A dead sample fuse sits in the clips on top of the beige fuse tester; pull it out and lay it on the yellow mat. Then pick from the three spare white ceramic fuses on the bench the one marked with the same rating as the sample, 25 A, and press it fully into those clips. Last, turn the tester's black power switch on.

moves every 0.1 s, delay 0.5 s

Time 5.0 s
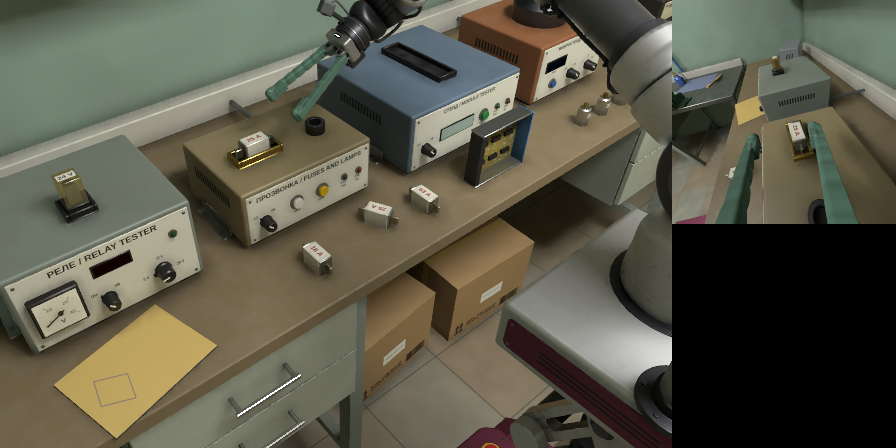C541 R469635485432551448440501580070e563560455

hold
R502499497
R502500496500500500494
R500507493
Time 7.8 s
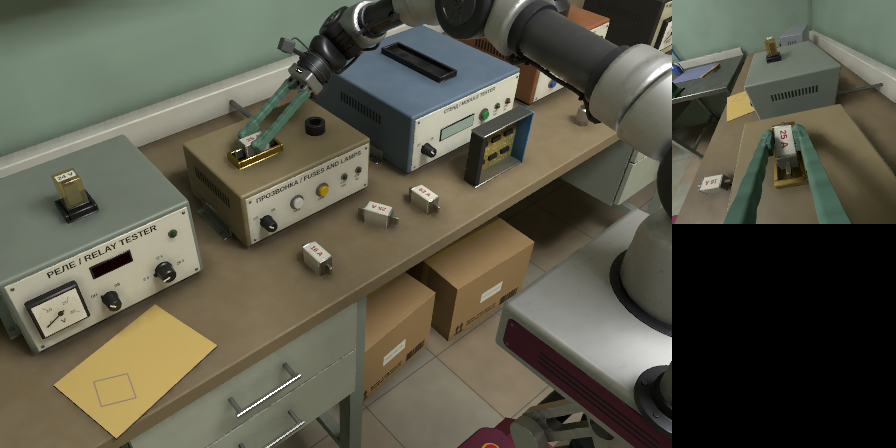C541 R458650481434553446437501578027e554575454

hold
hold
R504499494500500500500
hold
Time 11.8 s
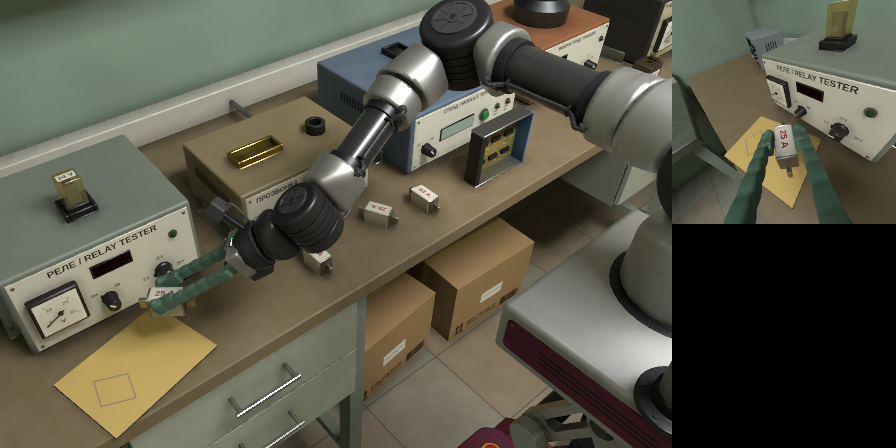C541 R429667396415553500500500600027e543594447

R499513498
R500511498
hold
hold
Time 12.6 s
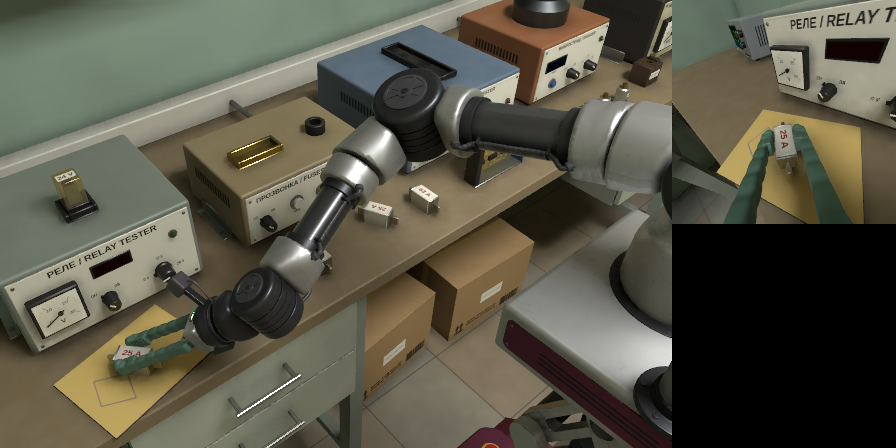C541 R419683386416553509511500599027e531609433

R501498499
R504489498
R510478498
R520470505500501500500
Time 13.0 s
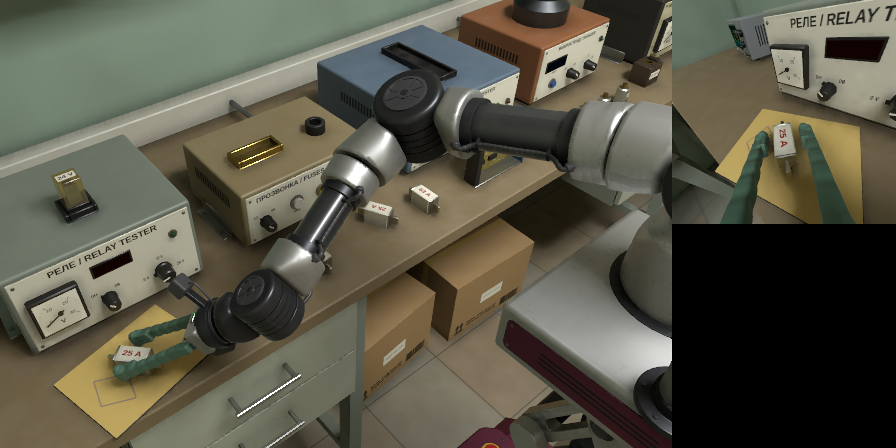C541 R419683386416553510511500599050e531609433

R529469513500502500503
R535477523500503500503
R539488530499504499500
R542495533499504499500
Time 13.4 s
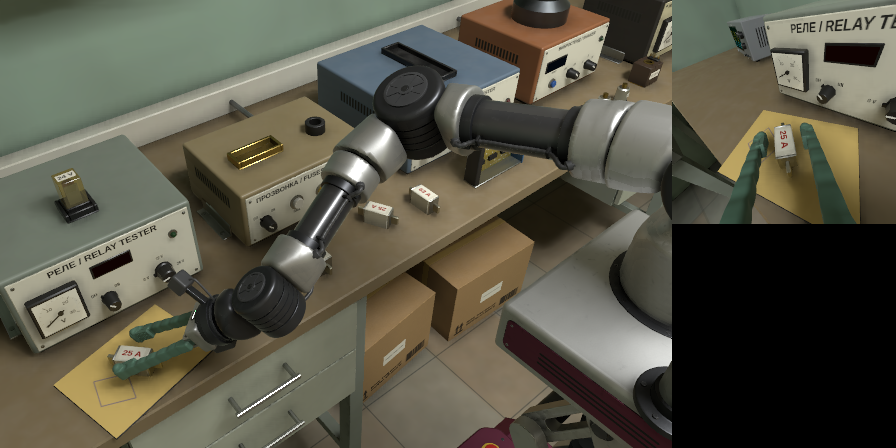C541 R421679386416553510511500599050e532606434

R542496534500504499500
R543496535500504499500
R543496535500504499500
R543496535500504499497
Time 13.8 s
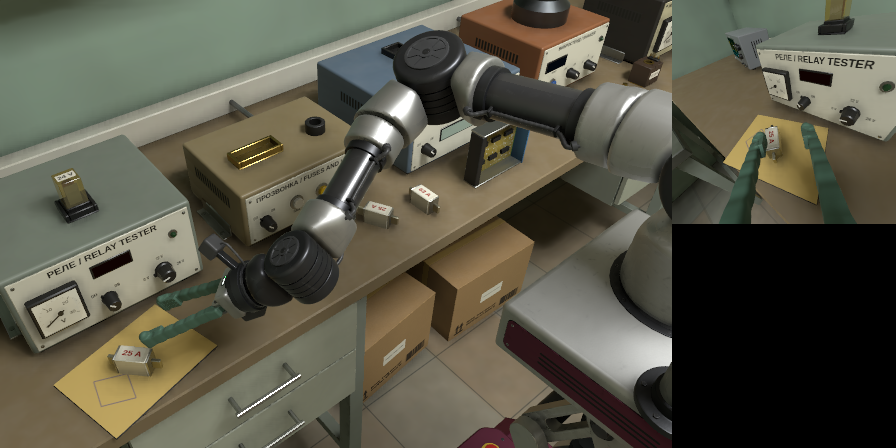C541 R433669394416553512514500599053e538599442

R541497535500504499500
R541499534500504499500
R541499534500504500500
R543500535500504500500
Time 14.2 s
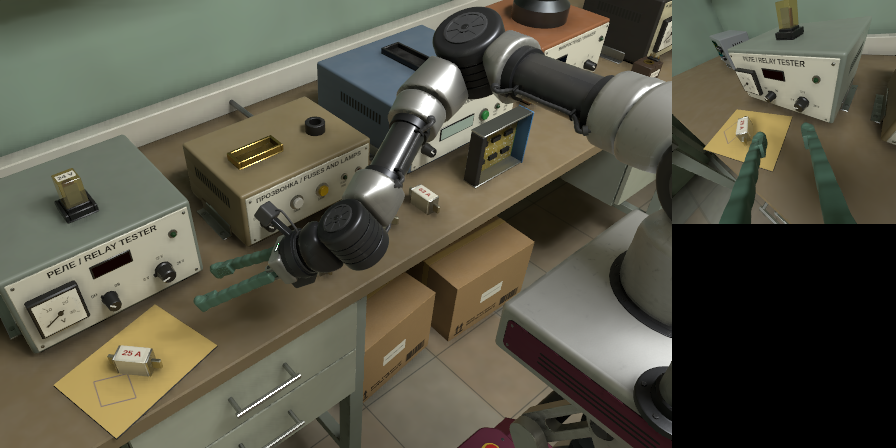C541 R453667411418554517521500598053e559595458

R542501534500504499500
R542502534500504499500
R541503533500504499500
R541504534500504499500
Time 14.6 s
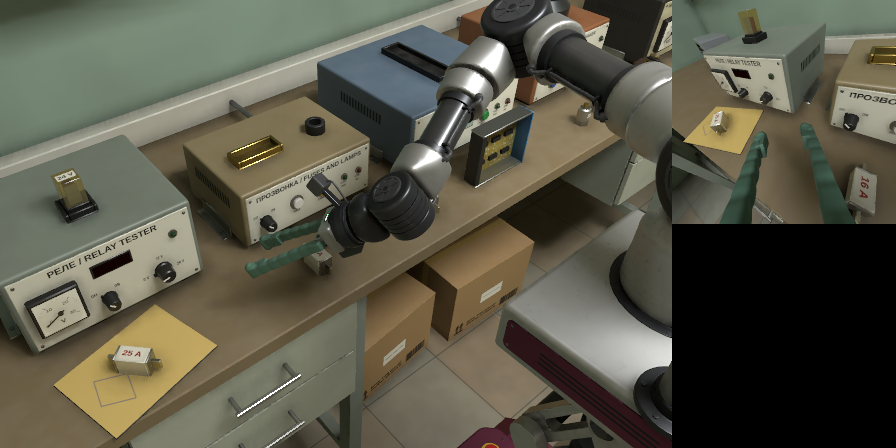C541 R469667425419555521525500597050e573593465

R542505534500504499500
R542505534500504500500
R542505535500504500500
R540505533500504499500
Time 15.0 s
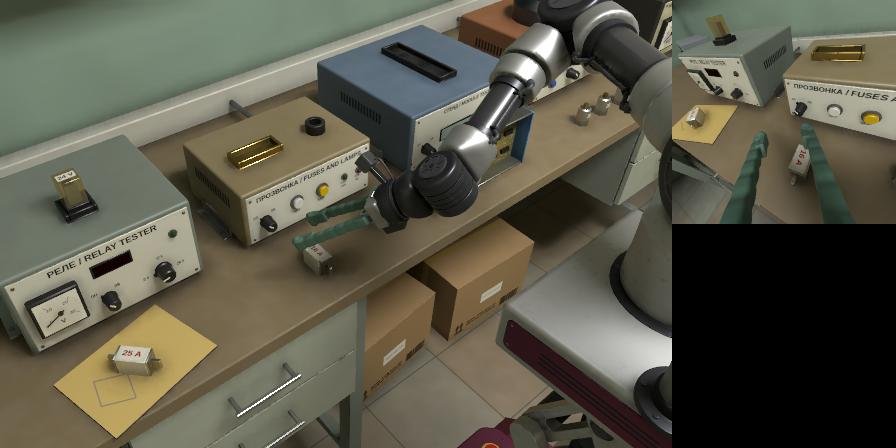C541 R487668441421556525531500595050e596590470

R539505532500504499500
R532504526500503499500
R524503518500502500500
R513501509
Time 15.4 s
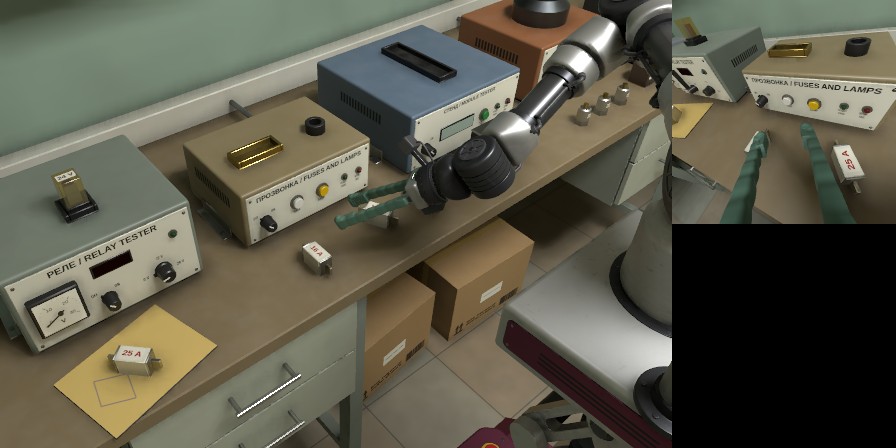C541 R507670458423556531537500593050e626587469

hold
hold
hold
R501500499
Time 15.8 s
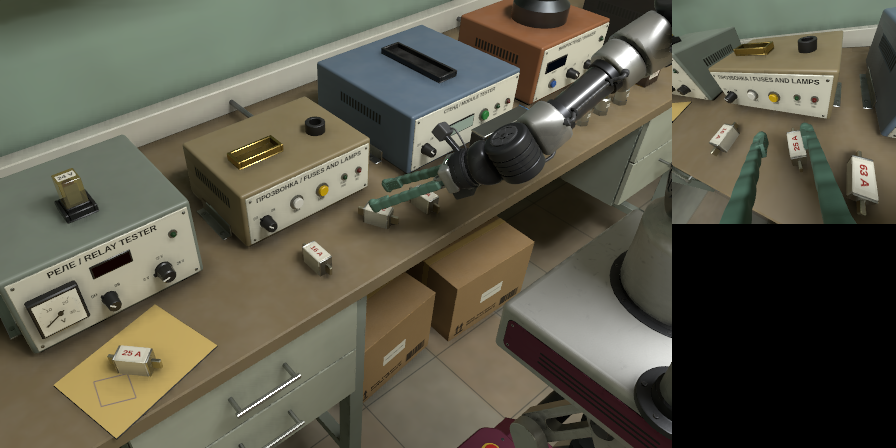C541 R521672470425557534541500591050e642585465

hold
R500503500
R496510501
R492517502
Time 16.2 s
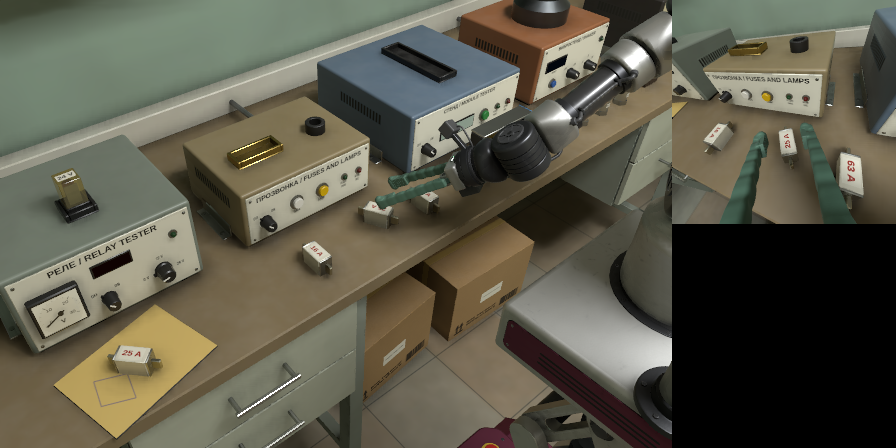C541 R522672471425557534542500591050e643585465

R491522503
R491522503
R493518502
R495514502
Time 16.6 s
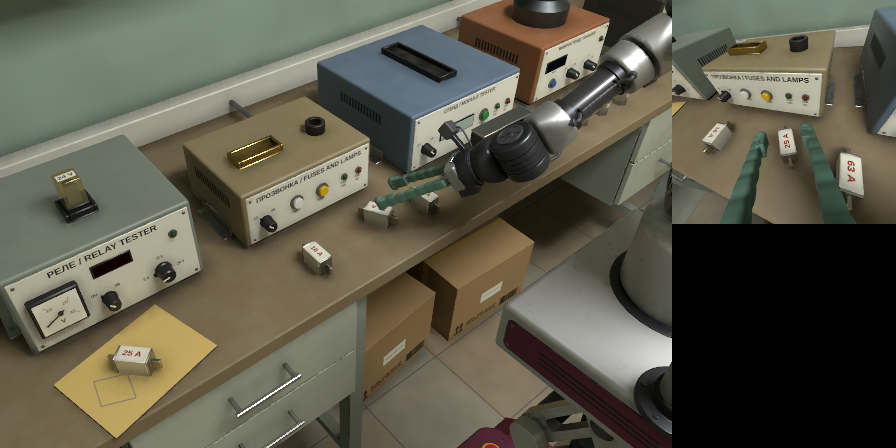C541 R521673472425557534542500591050e643586465

R498507500
hold
hold
hold
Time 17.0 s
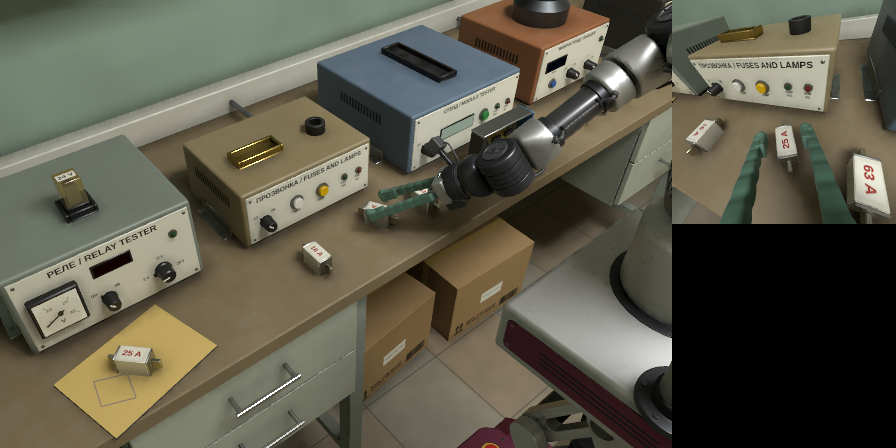C541 R517683474425557534542500591050e638597466

hold
R501499498
hold
R502499498
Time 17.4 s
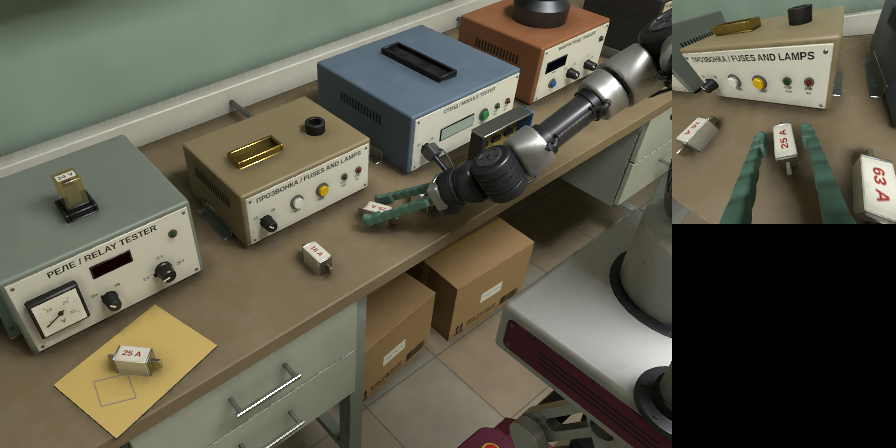C541 R516685474425557534542500591050e638599466

hold
hold
R501498499
hold
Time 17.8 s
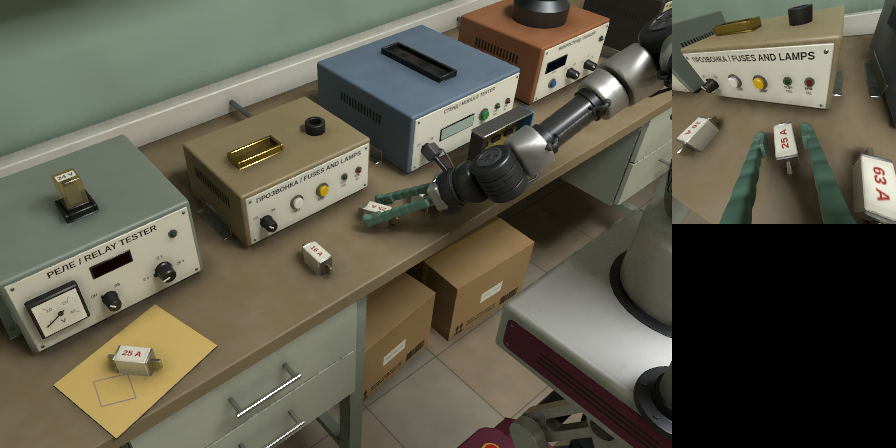C541 R516685474425557534542500591050e638599466

hold
R501499499
hold
hold
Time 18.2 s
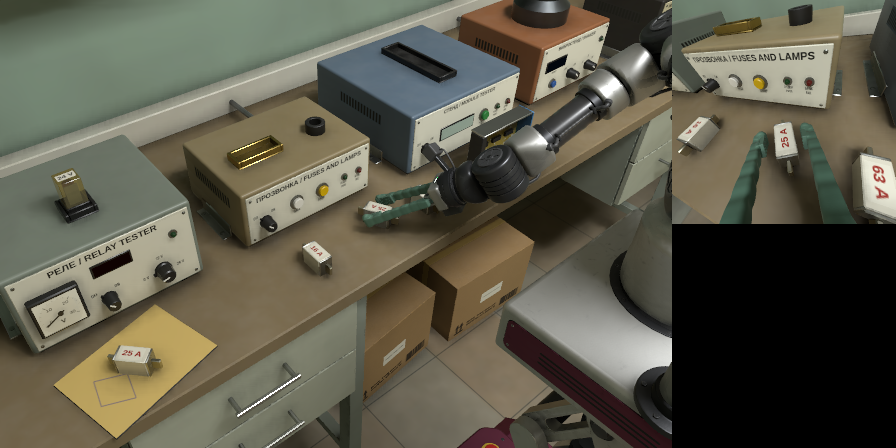C541 R516685474425557534542500591050e638599466

R501499499500500500460
R501499499500500500460
R500500499500500500460
R500500498500500500473
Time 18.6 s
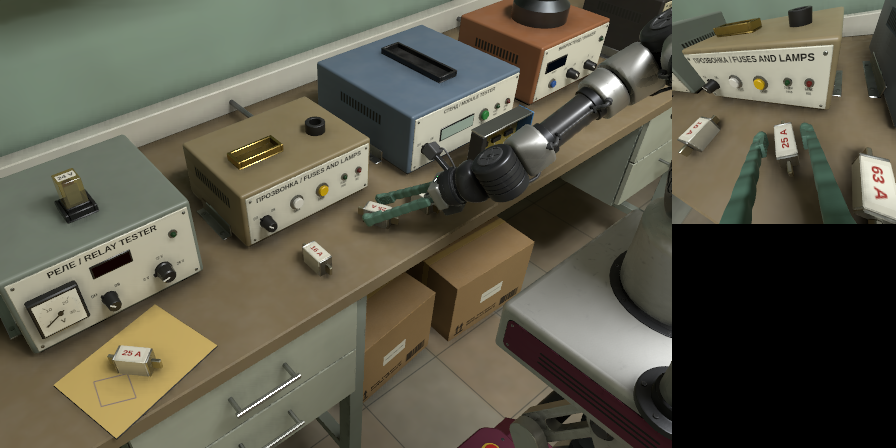C541 R516684474425557534542500591050e638598466

R501498498
R501486498
R500472499500498500500
R495459494500494499500
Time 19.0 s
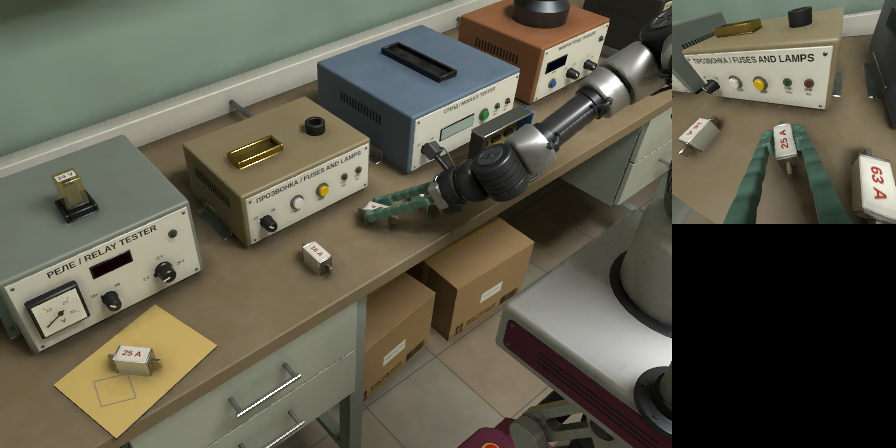C541 R516684474425557534542500591027e638598466

R489451489500489500500e483445502
R483449485500484500500
R481451483500482500500
R479455483500481501500
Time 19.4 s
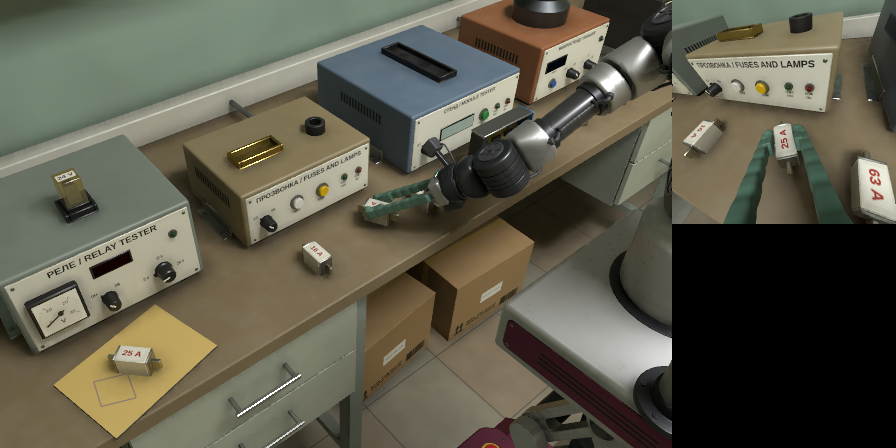C541 R516680474425557534541500591027e638596466

R478458486500480501500
R475463491500480501500
R471470496500481501500
R466480503500481501500
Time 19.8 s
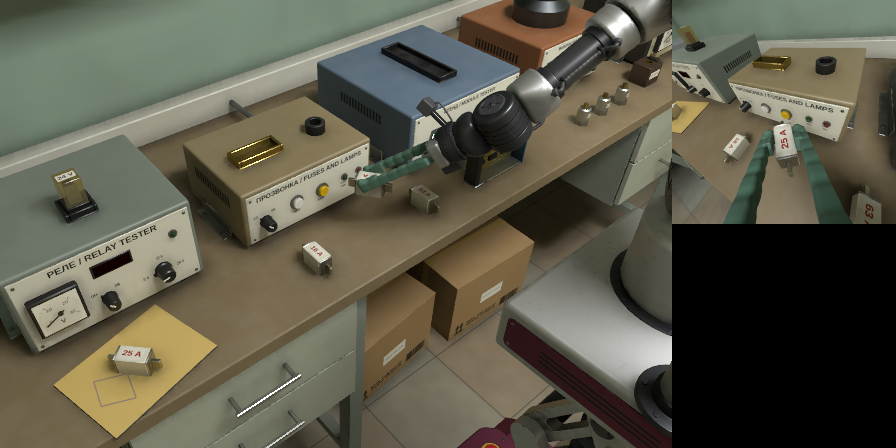C541 R510660469421558519524500597027e635573466

R462487509500481501500
R458494514500480501500
R457499518500481500500e436538514
R459502518500483500500e434543510
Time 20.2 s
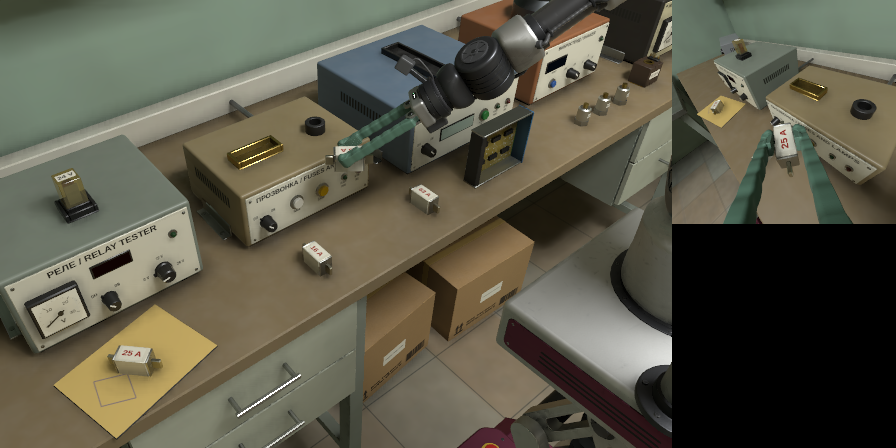C541 R500643464418558496495500600027e630556462

R462501517500485500500e430544505
R467501515501487501500
R472501512501489501500
R477503510500490500500
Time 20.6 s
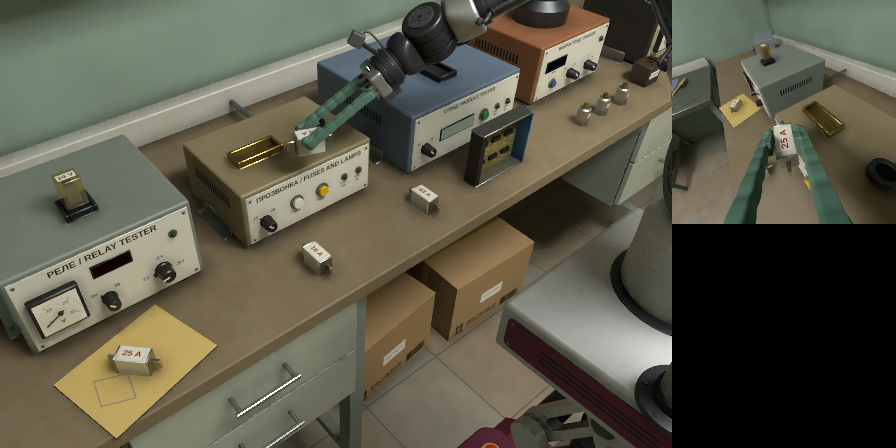C541 R480639470424557468462501593027e608562467

R484507507500493500500
R490511504
R497508501501499501500
hold
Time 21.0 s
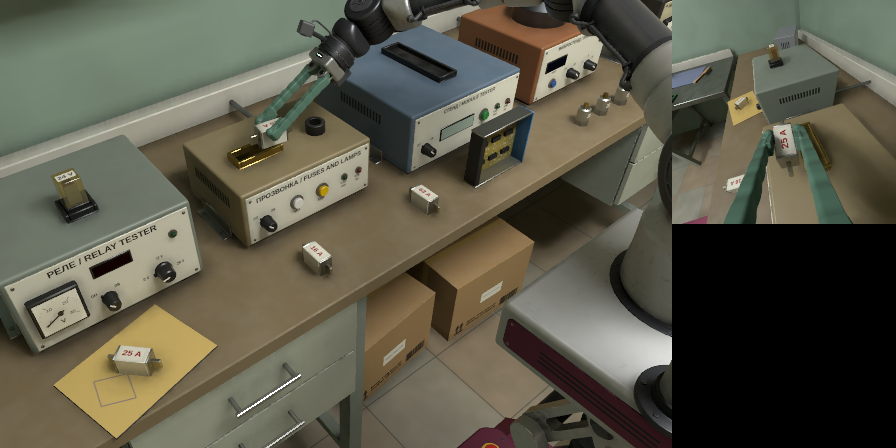C541 R464640477433557452443501582027e585575467

hold
hold
hold
hold
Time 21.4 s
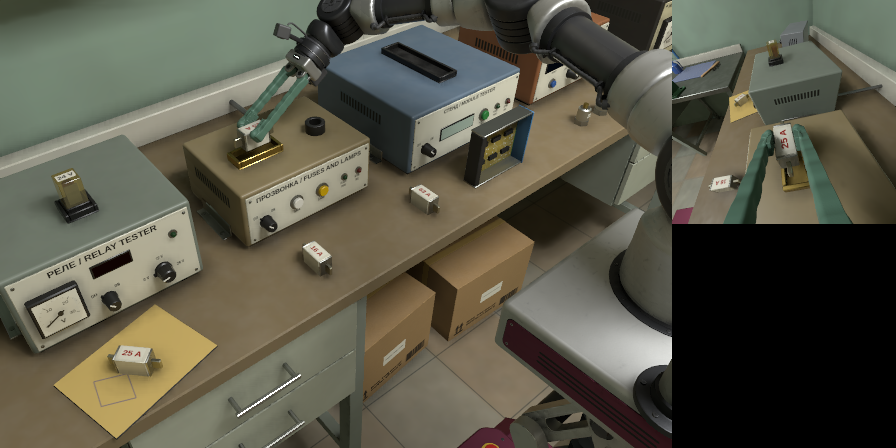C541 R458644480436557448437501578027e572583464

hold
R502498494
hold
hold
R502501496499501500500
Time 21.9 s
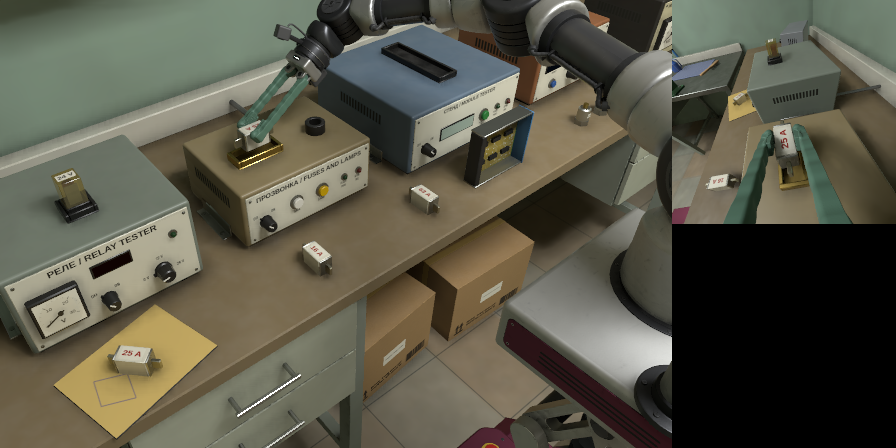C541 R459644481436557448437500578027e572583464

R502503498499502500500
R502503498
R502501497
R502503496
R502505495
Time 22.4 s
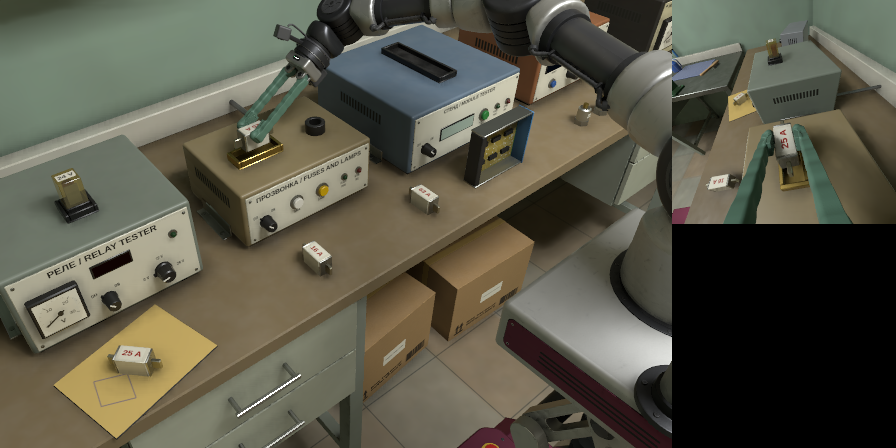C541 R459644480436557448437500578027e572583464

R502506495
R502505496
R502503496
hold
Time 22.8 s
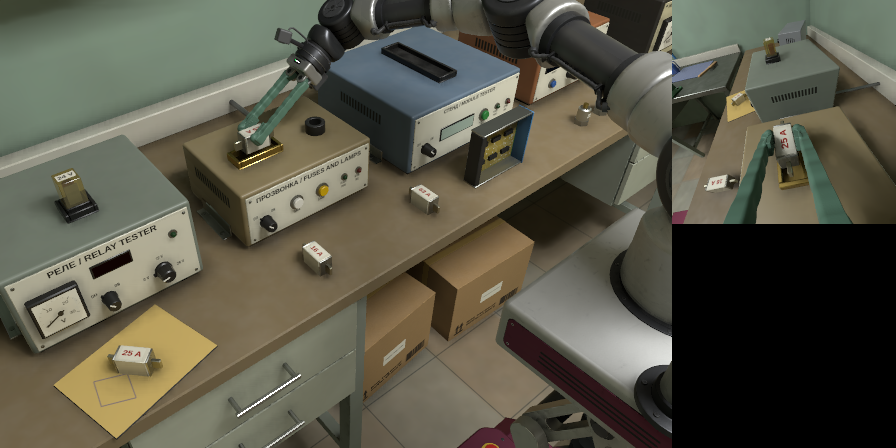C541 R458646481435556449438501579027e572585464

hold
R502504495
R502509495
R502513495
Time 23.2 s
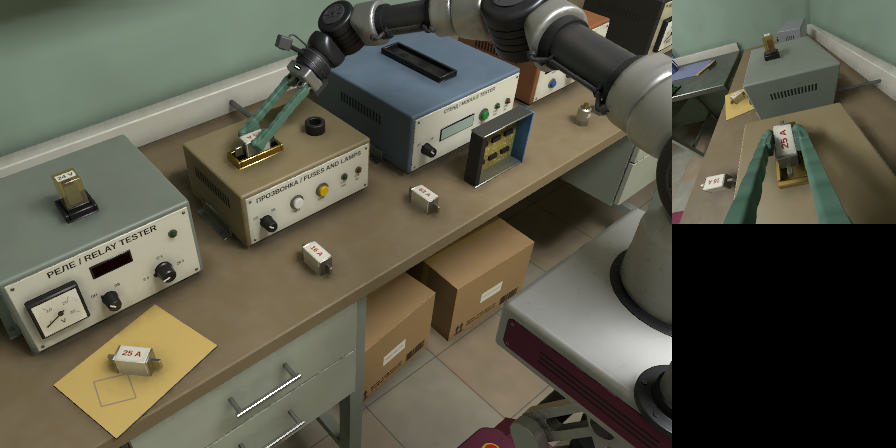C541 R458649481435556449439501579027e572586464

R502517494
hold
hold
R502507494
R502502495
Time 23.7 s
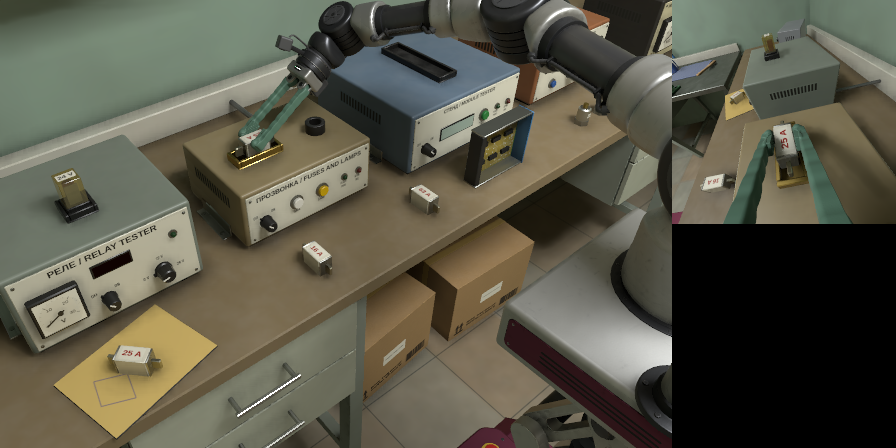C541 R458650481435556449439501579027e571587464

R502499495
R502496495
hold
hold
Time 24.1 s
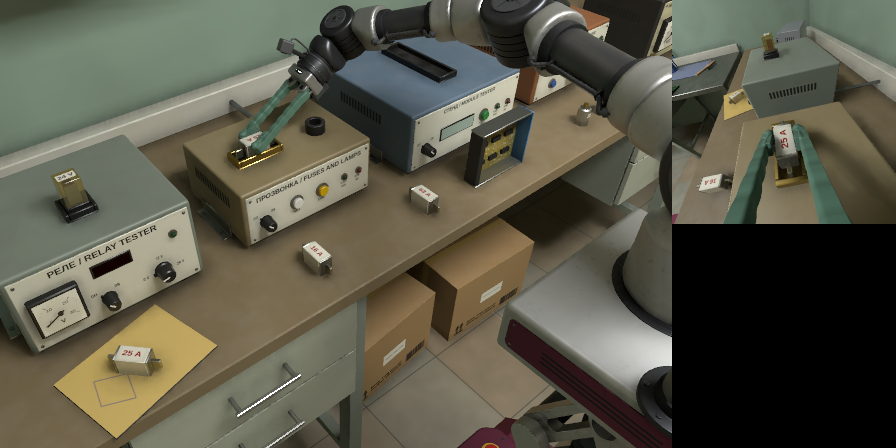C541 R458650481434555449439500579026e572588464

R502496495500500500521
hold
hold
hold
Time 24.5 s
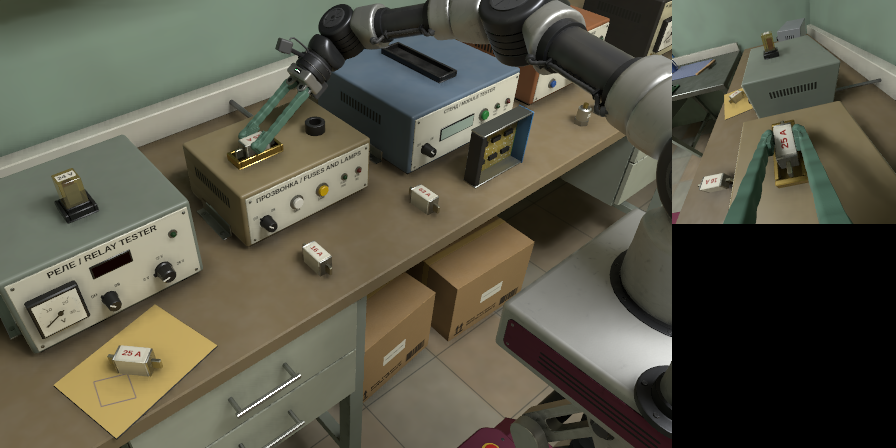C541 R458650481435556449438501579027e572587464

R504493496
R507481499
R510475499501502500500
R511481491503506500503e511488503
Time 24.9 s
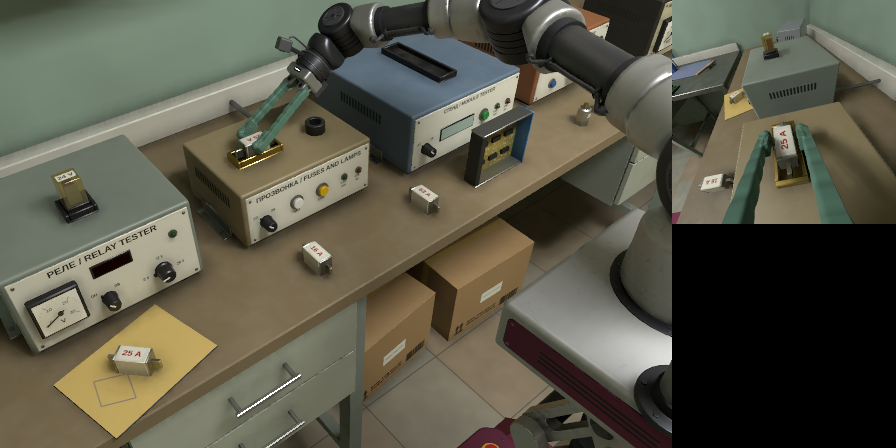C541 R458650481435556449439501579048e572587464

R511486487505509499500e518484504
R511490486506510499500
R511496482508512499500
R512499477509514499500
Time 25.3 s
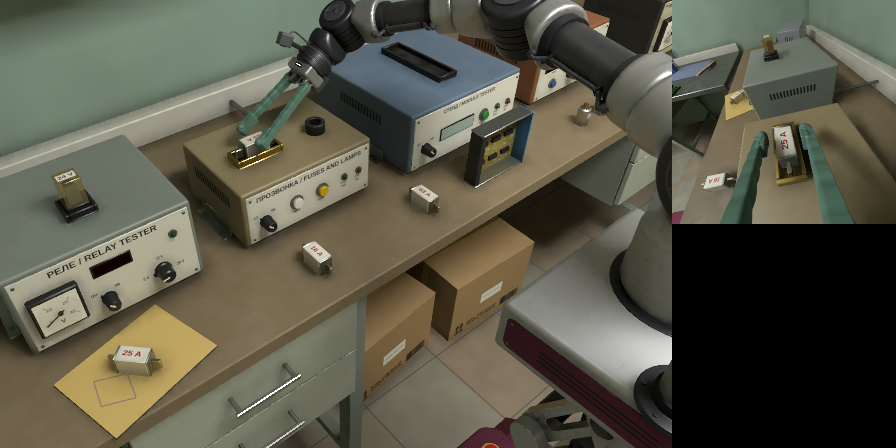C541 R459646482435556449439501579048e573584464

R513499475509515499500
R513499475509516498500
R513499474510517498500
R513499474510516498500
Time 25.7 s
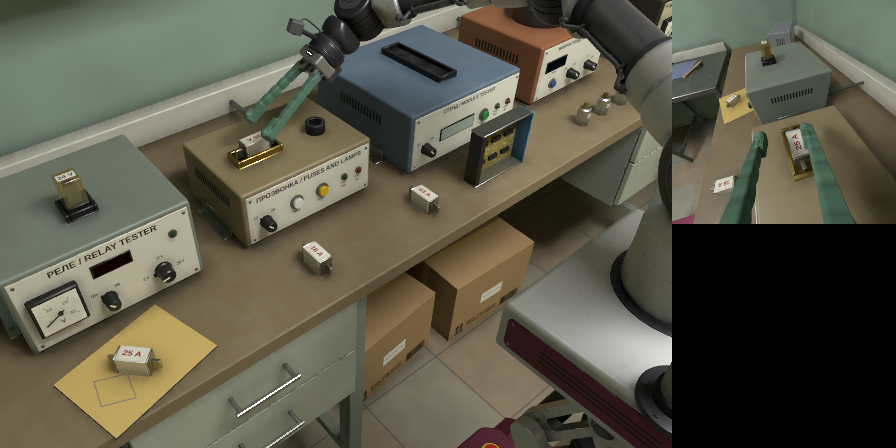C541 R464640477430561463450495587051e590566466

R514499475510516498500
R513499476509516498500
R512501476510517498500
R511503478510517498500
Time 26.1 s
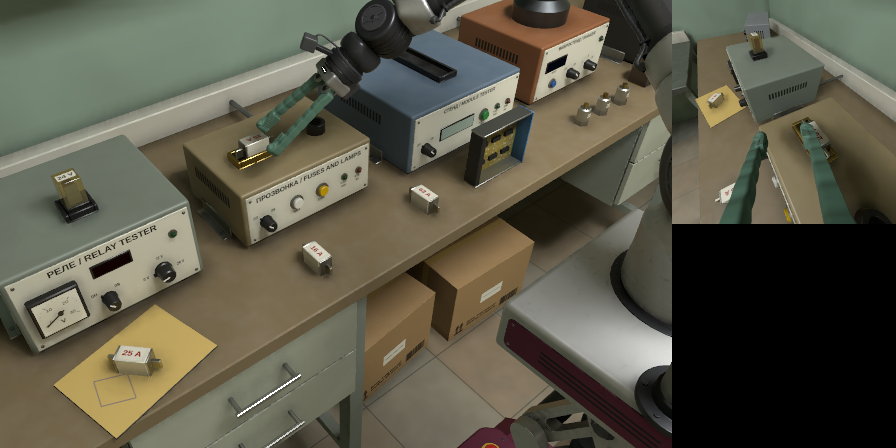C541 R469641468426566486469485594051e593550461

R509506481510517498500
R506510485510517497500
R502515488510517497500
R499520490511517497500
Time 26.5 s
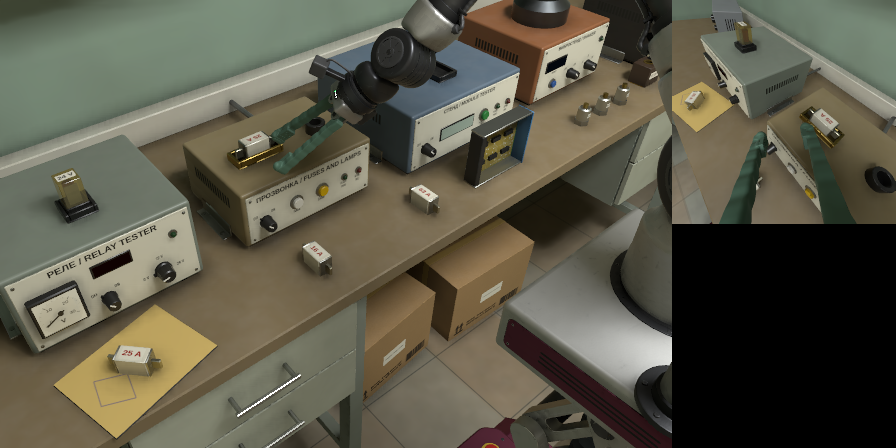C541 R474641457427567513492472596051e582530446

R496525493511517497500e442537482
R494527496510517498497e446543484
R493528496510517498497e449548484
R493529496510517498500e453551483
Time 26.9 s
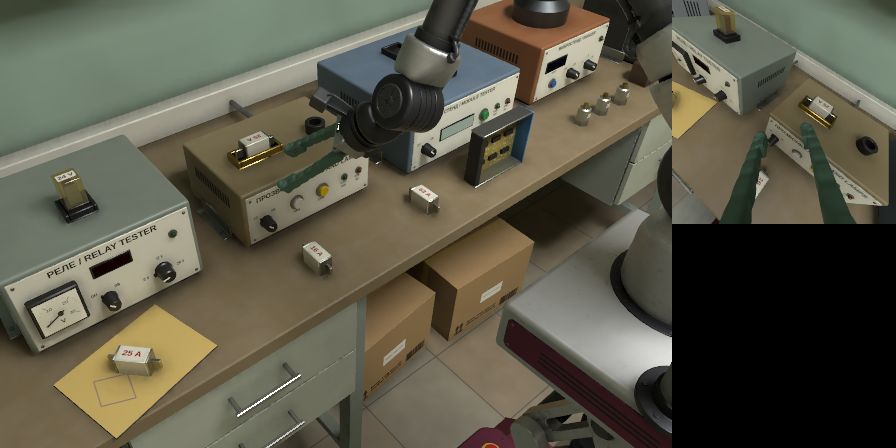C541 R478644449435565540514459590051e563524431

R494528496510517498500
R494527497510516498500
R494527499509515498500
R495525503508513499500
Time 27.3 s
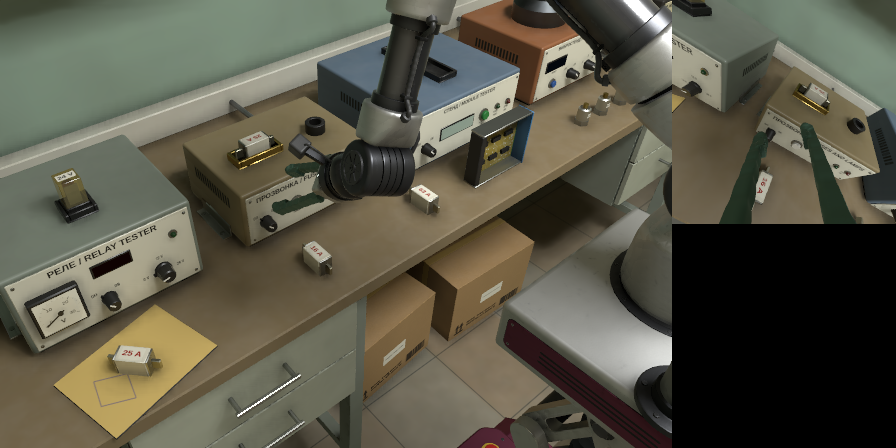C541 R476655447452558566536444575048e536539418

R496521510506509499500
R496516516503504500497
R497512519
R498508516500500500500
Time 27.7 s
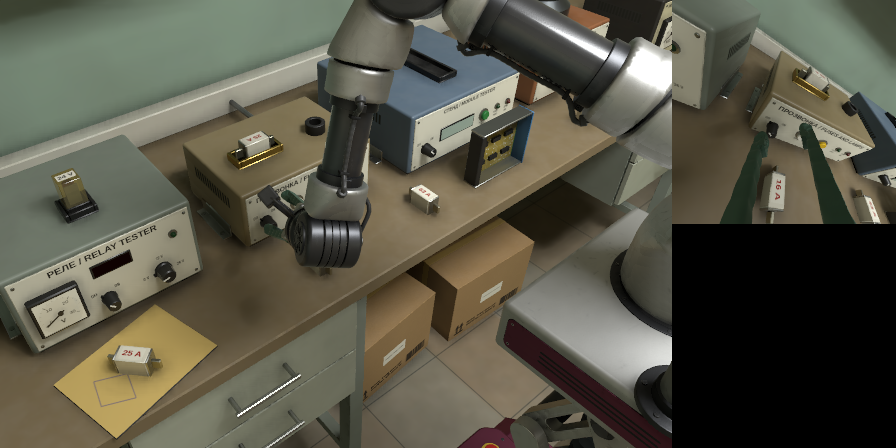C541 R473666446470549582549434558048e523554411

R499504508
hold
hold
hold
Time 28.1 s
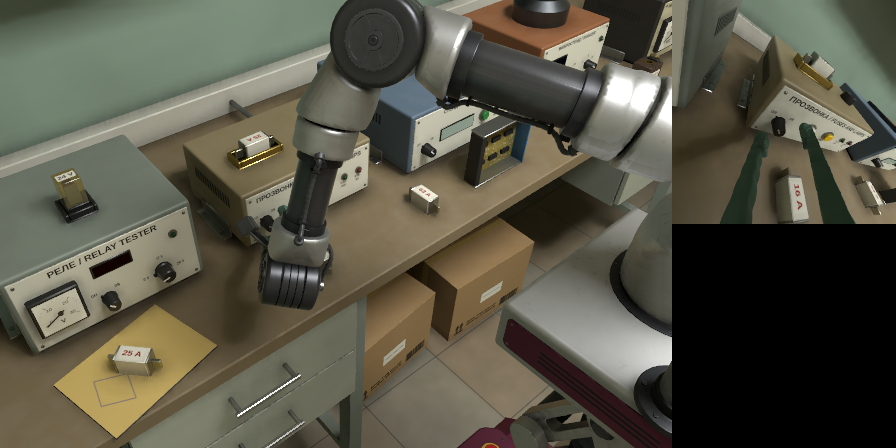C541 R470676450483542589555429544045e517570407

hold
hold
hold
hold
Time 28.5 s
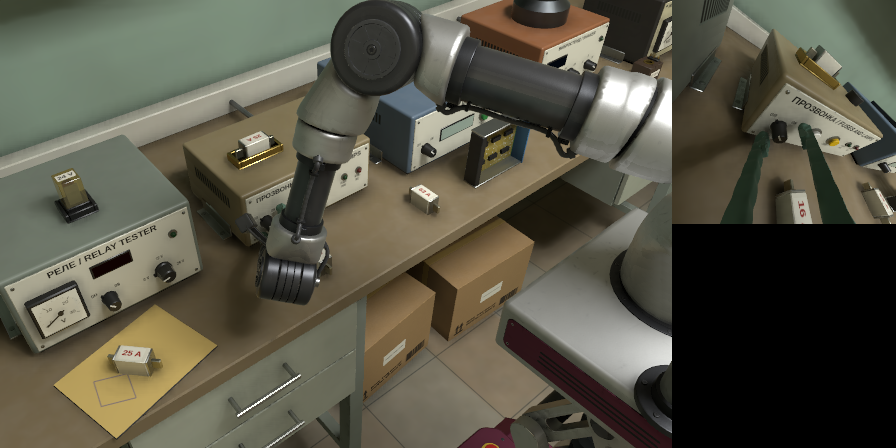C541 R470678455483542589555429544045e517572409

R501499500
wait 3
R500501497500500500495
R500503496500500500460
R500502497500500500460
